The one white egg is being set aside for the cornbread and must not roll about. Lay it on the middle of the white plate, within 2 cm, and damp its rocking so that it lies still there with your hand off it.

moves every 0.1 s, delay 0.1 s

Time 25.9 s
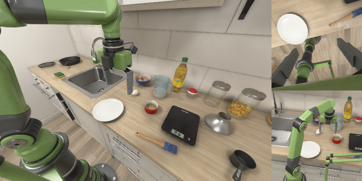C537 R483559331500600500582500443104

hold
R501502504500501500500
R502504511500502500492
R504509522501504499500
R506513533501507499494
R509517543501508499500
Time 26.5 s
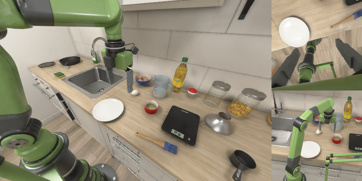C537 R484561337501600501580500440094

R510519549501508499495
R511521553501508499500
R511522554501508499495
R511522553502508499500
R510523553502508498495
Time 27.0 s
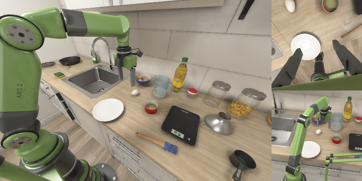C537 R489571361502600501571499430081

R511525552502508498500
R511527552501508499495
R511530549501508499500
R511533547502508499500
R511537543502508498500
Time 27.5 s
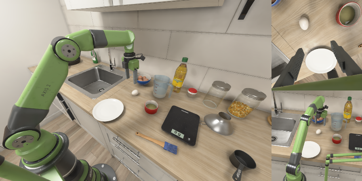C537 R495586388505600503560499420071

R510541539502508499500
R509543532501508499500
R508542524501508499497
R506536515501507498500
R505529508502506499500
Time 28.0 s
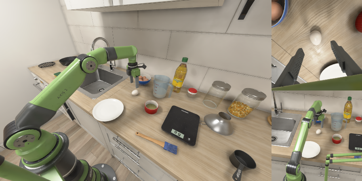C537 R499606403507600503548499412070

R503519503
hold
R500502500500500499500
hold
hold
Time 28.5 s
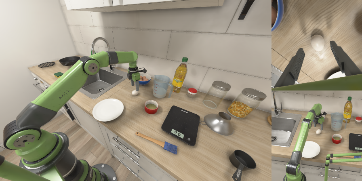C537 R499611404508600504546500411068

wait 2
R500505499500501500492
R501511499500502500500
R501519499
R501524499
R501525500
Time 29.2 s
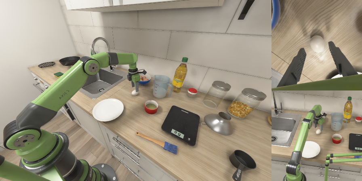C537 R500614403508600504544500410060

R502522500
R502517501
R501512500
R501506501
hold
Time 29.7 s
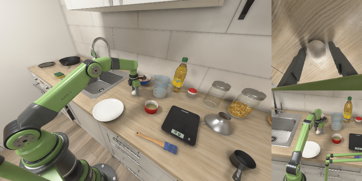C537 R500625403508600504544500410060

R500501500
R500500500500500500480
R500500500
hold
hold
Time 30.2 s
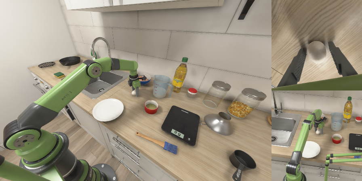C537 R500625403508600504544500410056

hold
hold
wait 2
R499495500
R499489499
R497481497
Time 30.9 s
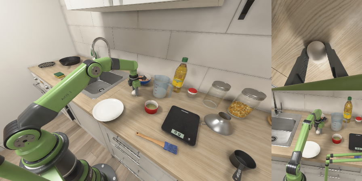C537 R500624403508600504544500410042

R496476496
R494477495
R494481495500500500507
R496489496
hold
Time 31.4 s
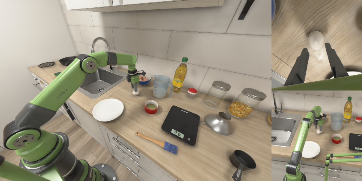C537 R498614401508600504544500410043

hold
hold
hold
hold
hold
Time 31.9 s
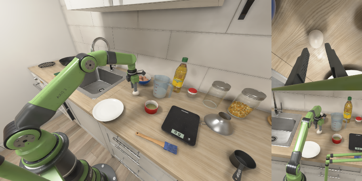C537 R498614401508600504544500410040

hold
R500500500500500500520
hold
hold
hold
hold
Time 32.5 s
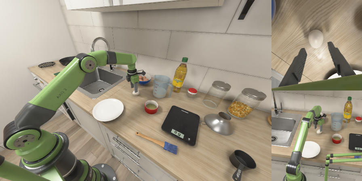C537 R498614401508600504544500410060

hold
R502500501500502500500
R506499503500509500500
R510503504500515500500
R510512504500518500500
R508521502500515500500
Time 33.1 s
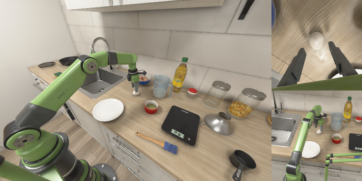C537 R500614402509600503532500405060

R505524501500509500500
R503521501
R502516501
R501512500
hold
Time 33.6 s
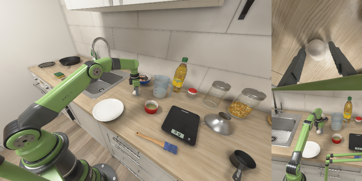C537 R502624403509600502521500402060

hold
hold
R500500500500500500480
hold
hold
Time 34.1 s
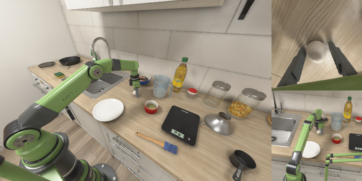C537 R502625403509600502521500402058

hold
hold
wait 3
R500495500
R499489499
R497480498
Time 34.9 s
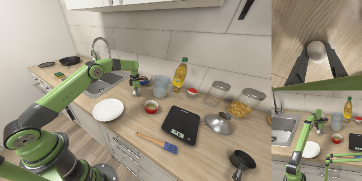C537 R502623403509600502521500402042

R495476496
R494477496
R494482495
R496489497
hold
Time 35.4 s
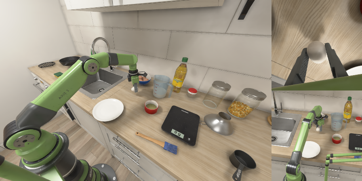C537 R500614401509600502521500402042

hold
R500500500
hold
R497499497
R492498493
R484495485
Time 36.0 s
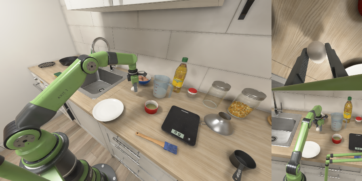C537 R499613399509600502521500402042

R476493477
R468492469
R461493463
R458495461
R457497459
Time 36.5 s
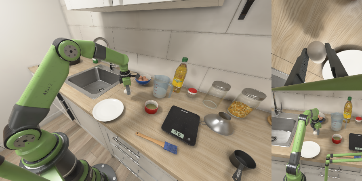C537 R485610387509600502521500402042

R457499459
R457500458
R458504460
R460510461
R467518469
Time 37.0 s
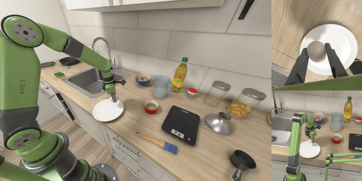C537 R465611367509600503521501402042

R479526480
R490528490
R496523496
R499515499
R500510500
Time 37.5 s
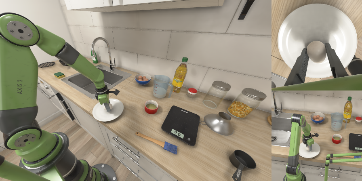C537 R457622360509600502521500402042

R500506500
hold
hold
R500502500500500501504
hold
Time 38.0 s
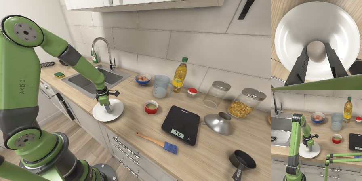C537 R457624360509600502521500402042

hold
hold
hold
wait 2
R500500500500500499513
hold
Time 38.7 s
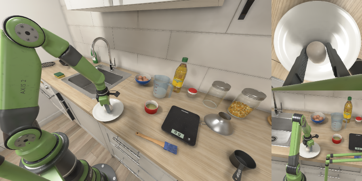C537 R457624360508600502521500402046

hold
hold
hold
hold
R500497500
R500492500
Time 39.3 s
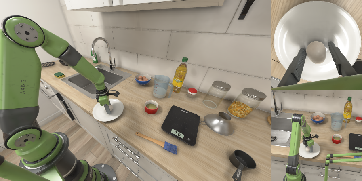C537 R457624360509600502521500402059

R499484500500500500515
R498477499
R497468499500500500529
R497461499
R496457500500500501520
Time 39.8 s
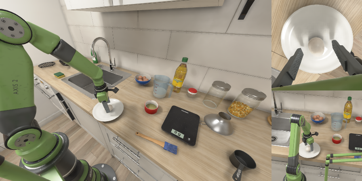C537 R456613359509600502521500402089

R496458499
R497463499
R498470500
R498481500
hold
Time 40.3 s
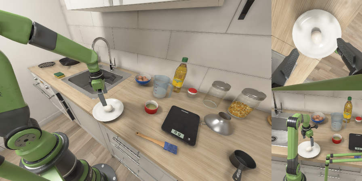C537 R455595359508600502521500402104

R500498500
hold
R500500500
hold
hold
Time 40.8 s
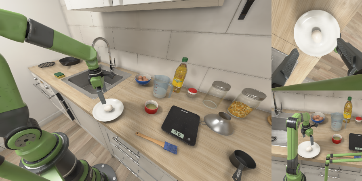C537 R454594359508600502521500402104

hold
hold
hold
hold
hold
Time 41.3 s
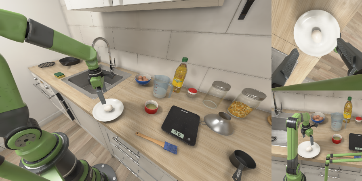C537 R454594359508600502521500402104

done
